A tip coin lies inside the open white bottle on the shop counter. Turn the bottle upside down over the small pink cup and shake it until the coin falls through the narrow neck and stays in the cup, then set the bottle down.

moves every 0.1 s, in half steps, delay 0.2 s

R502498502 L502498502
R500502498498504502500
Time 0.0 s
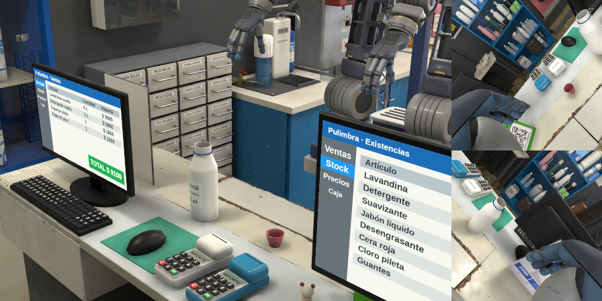C522 R514591651501600500427500431081t513490603i518589604m503590605r489590602e606544700 L583592577500600500572500569081t513510603i518411604m503411605r489410602e654545656

R497508491495510503500
R491518478489520506500
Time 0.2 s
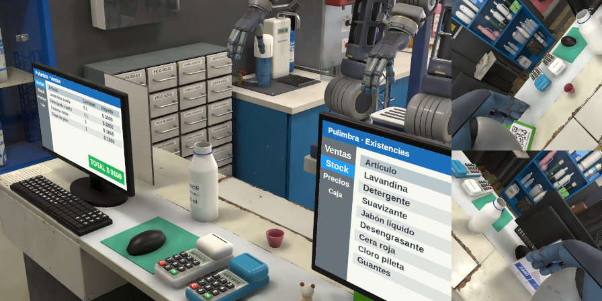C522 R513591651500600499426500432081t513490603i518589604m503590605r489590602e606544700 L583592577500600500572500569081t513510603i518411604m503411605r489410602e654545656

R483530465478530509500
R481536456472536512500
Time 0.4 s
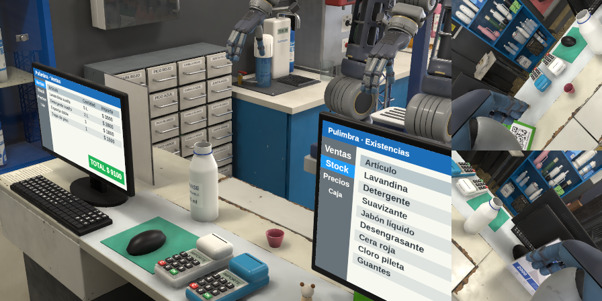C522 R512593648498600496422496438081t513490603i518589604m503590605r489590602e607544700 L583592577500600500572500569081t513510603i518411604m503411605r489410602e654545656

R479540454468536511500
R479542454464532510500
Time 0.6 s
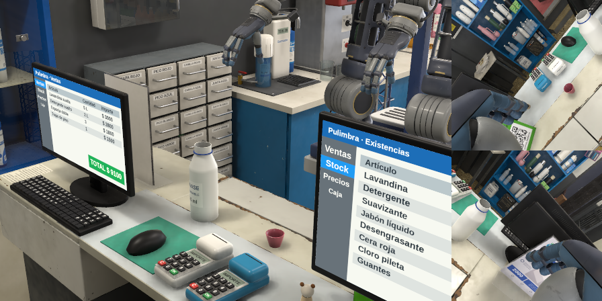C522 R510597643493599486414486450081t513490603i518589604m503590605r489590602e608544698 L583592577500600500572500569081t513510603i518411604m503411605r489410602e654545656

R479542452462530510500
R481536456463524506500
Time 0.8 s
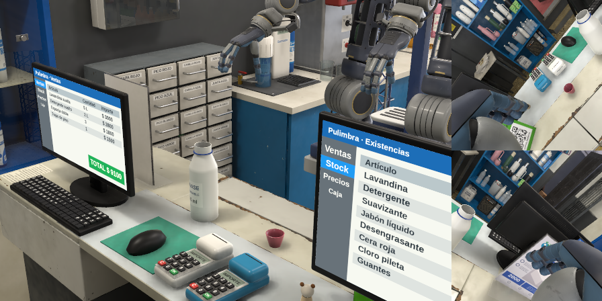C522 R507602638486596474410477464081t513490603i518589604m503590605r489590602e606544696 L583592577500600500572500569081t513510603i518411604m503411605r489410602e654545656

R483530467469518503500
R484528471473514502500
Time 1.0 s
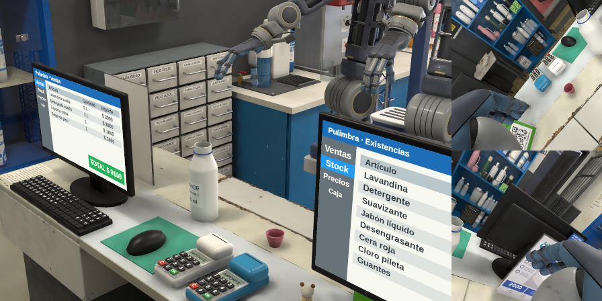C522 R504606632481591462407471477081t513490603i518589604m503590605r489590602e603543696 L583592577500600500572500569081t513510603i518411604m503411605r489410602e654545656

R486526473471512501500
R486528471469510501500e444498495
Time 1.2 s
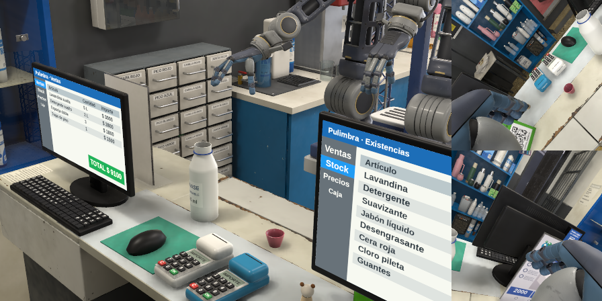C522 R502609629478586455406468485081t513490603i518589604m503590605r489590602e597542696 L583592577500600500572500569081t513510603i518411604m503411605r489410602e654545656

R485530467468510499500e453496466
R484532463464510496500
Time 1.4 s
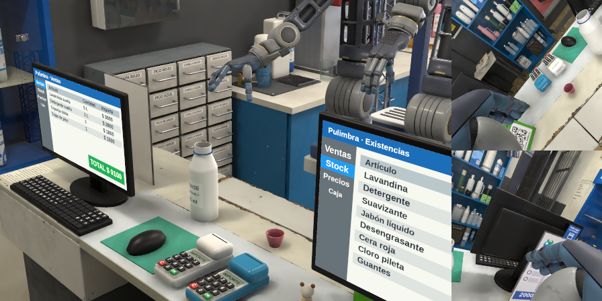C522 R500612625475581446406467493081t513490603i518589604m503590605r489590602e591542696 L583592577500600500572500569081t513510603i518411604m503411605r489410602e654545656

R482536459456508495500
R481538456453506492500
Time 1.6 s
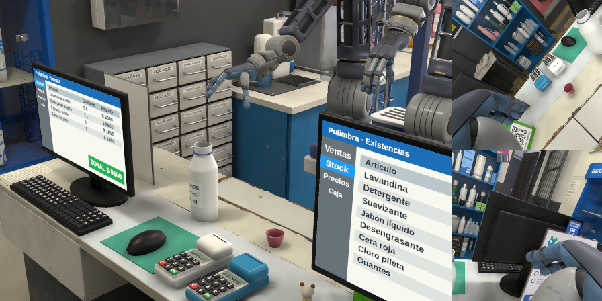C522 R498616621474573437406467501081t513490603i518589604m503590605r489590602e586542690 L583592577500600500572500569081t513510603i518411604m503411605r489410602e654545656

R480538458451504490500
R480538460449502488500
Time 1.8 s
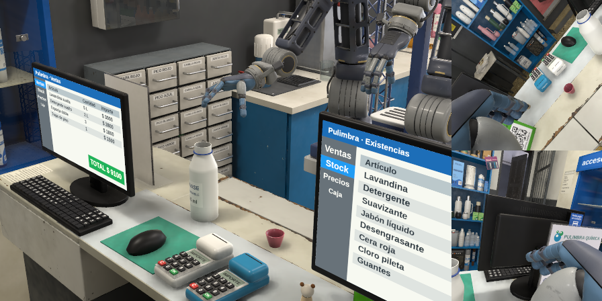C522 R496620616474562426405470509081t513490603i518589604m503590605r489590602e581543678 L583592577500600500572500569081t513510603i518411604m503411605r489410602e654545656

R480538460450500486500
R480536462452498486500
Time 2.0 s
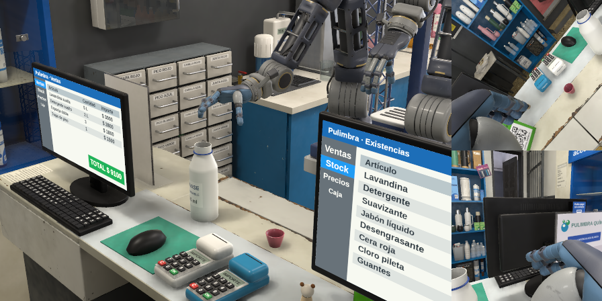C522 R494623612475552418404475513081t513490603i518589604m503590605r489590602e578544671 L583592577500600500572500569081t513510603i518411604m503411605r489410602e654545656

R481534465452494486500
R483530467454494486500
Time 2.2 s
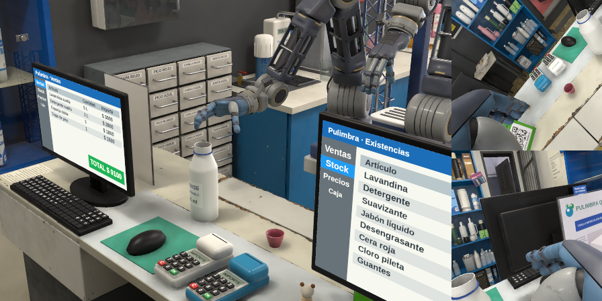C522 R491627607478537410403483517081t513490603i518589604m503590605r489590602e572548659 L583592577500600500572500569081t513510603i518411604m503411605r489410602e654545656

R486528473459494489500
R489520480469494493500
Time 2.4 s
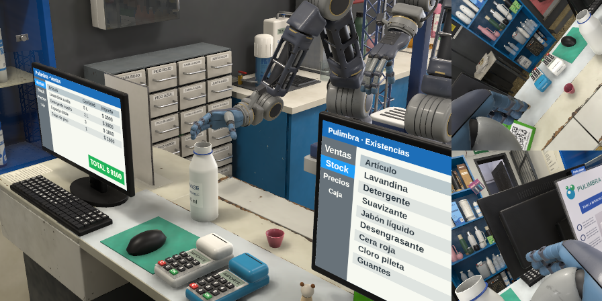C522 R489631602482517403402493517081t513490603i518589604m503590605r489590602e561557647 L583592577500600500572500569081t513510603i518411604m503411605r489410602e654545656

R494512487479496494500
R497506493488498496500
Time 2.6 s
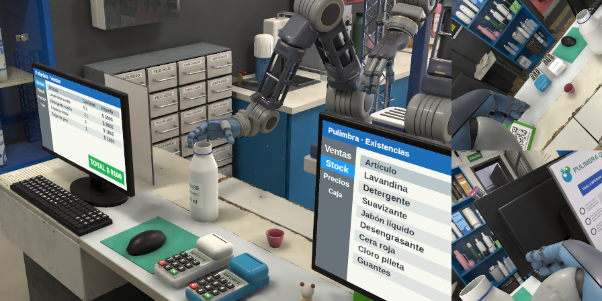C522 R487634599485505401401498515081t513490603i518589604m503590605r489590602e555562642 L583592577500600500572500569081t513510603i518411604m503411605r489410602e654545656

R500500498494498499500
hold
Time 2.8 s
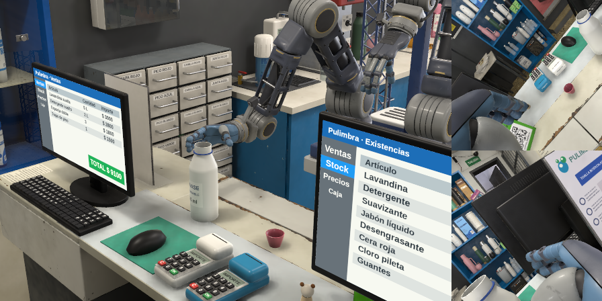C522 R487635598486501401401500514081t513490603i518589604m503590605r489590602e553564641 L583592577500600500572500569081t513510603i518411604m503411605r489410602e654545656

hold
hold
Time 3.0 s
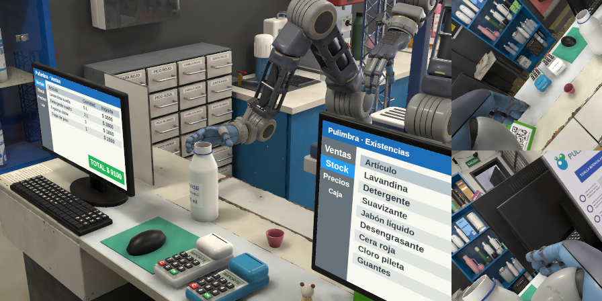C522 R487635598486500401401500514081t513490603i518589604m503590605r489590602e553564641 L583592577500600500572500569081t513510603i518411604m503411605r489410602e654545656

hold
hold
R502496502
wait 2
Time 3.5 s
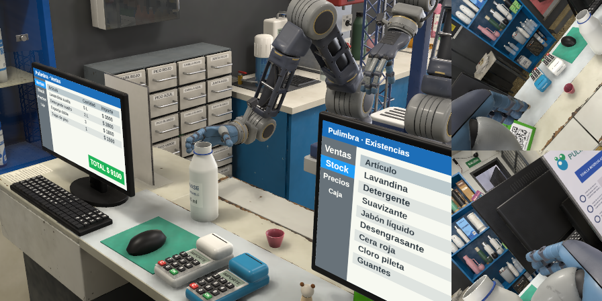C522 R487634598486500401401500514081t513490603i518589604m503590605r489590602e553564641 L583592577500600500572500569081t513510603i518411604m503411605r489410602e654545656

hold
R501510492
R499522482
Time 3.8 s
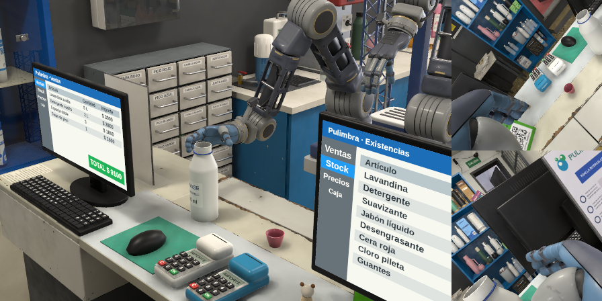C522 R487634598486500401401500514081t513490603i518589604m503590605r489590602e553564641 L583592577500600500572500569081t513510603i518411604m503411605r489410602e654545656

R495534469
R493542458
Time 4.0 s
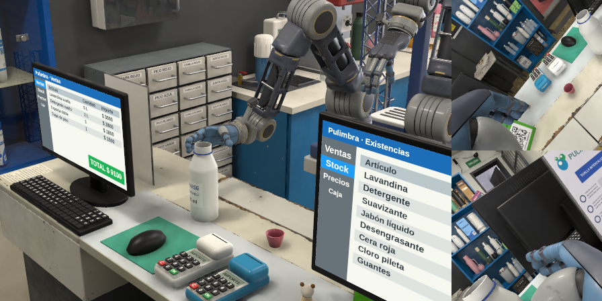C522 R487636597486500401401500514081t513490603i518589604m503590605r489590602e552566639 L583592577500600500572500569081t513510603i518411604m503411605r489410602e654545656

R492542450
R493536446
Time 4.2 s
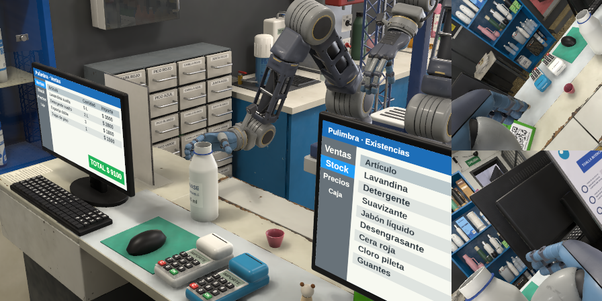C522 R486640593486500401401500514081t513490603i518589604m503590605r489590602e550570635 L583592577500600500572500569081t513510603i518411604m503411605r489410602e654545656

R494524448
R496514453
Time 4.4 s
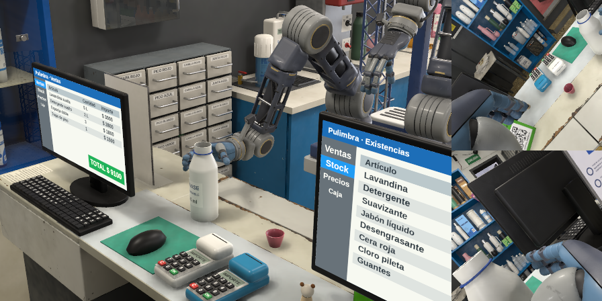C522 R485645587486500401401500514081t513490603i518589604m503590605r489590602e549575631 L583592577500600500572500569081t513510603i518411604m503411605r489410602e654545656

R497506467
R499502482
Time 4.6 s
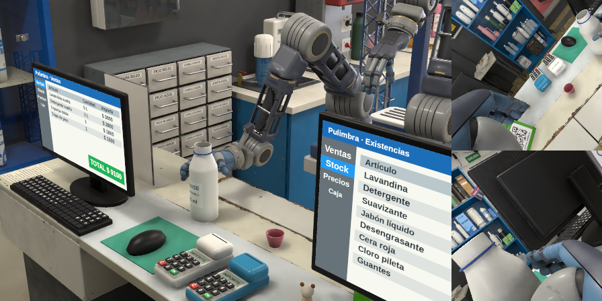C522 R484648581486500401401500514081t513490603i518589604m503590605r489590602e549577629 L583592577500600500573500569081t513510603i518411604m503411605r489410602e654545656

R499500492
R500498498
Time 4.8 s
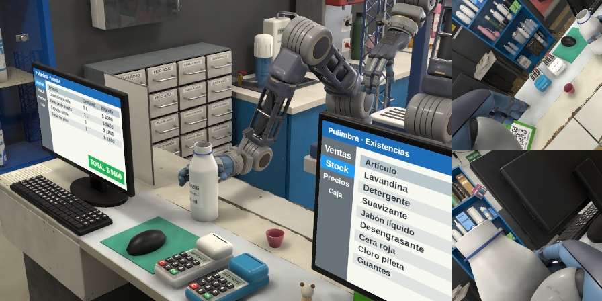C522 R483648579486500401401500514081t513490603i518589604m503590605r489590602e549578628 L583592577500600500572500569081t513510603i518411604m503411605r489410602e654545656

hold
hold
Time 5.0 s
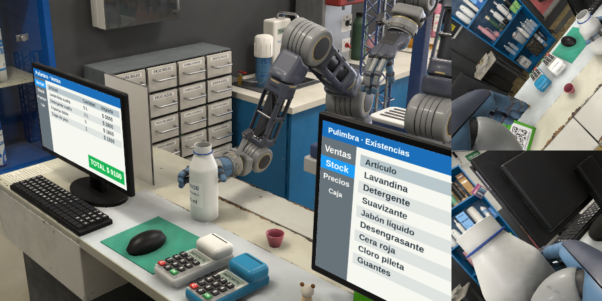C522 R483649577486500401401500514081t513490603i518589604m503590605r489590602e549578628 L583592577500600500572500569081t513510603i518411604m503411605r489410602e654545656

Rt500511501i500489501m500488500r500488500
Ri500488501
Rt500514501i500487500m500488500r500489500
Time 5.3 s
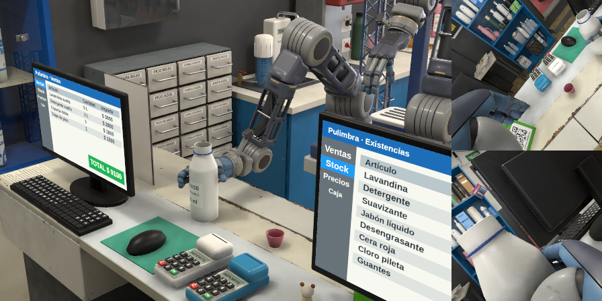C522 R483648577486500401401500514081t513490603i518589604m503589605r489589602e549578628 L583592577500600500572500569081t513510603i518411604m503411605r489410602e654545656

Rt500511500i500489500m500488500r500489500
Rt500501500i500501500m500500499r500494500
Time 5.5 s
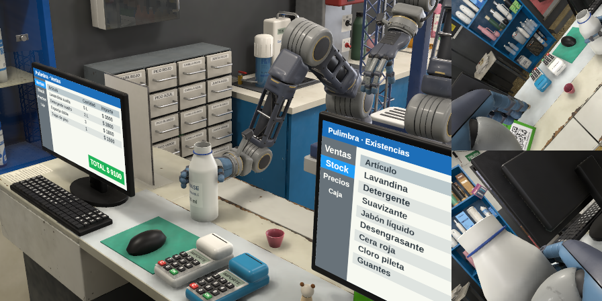C522 R483648577486500401401500514067t513499605i518578605m503579605r490579602e549578628 L583592577500600500572500569081t513510603i518411604m503411605r489410602e654545656

Rt500503501i500499501m500502500
Rt500509501i500497501m500502500r500499500
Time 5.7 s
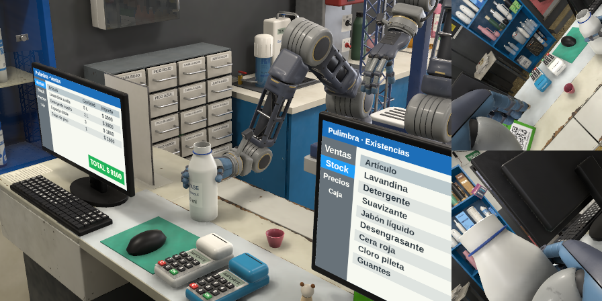C522 R483648577486500401401500514059t513503605i518575605m503575605r490575602e549578628 L583592577500600500572500569081t513510603i518411604m503411605r489410602e654545656

Rt500511500i500495500m500499500
Ri500494500m500498500
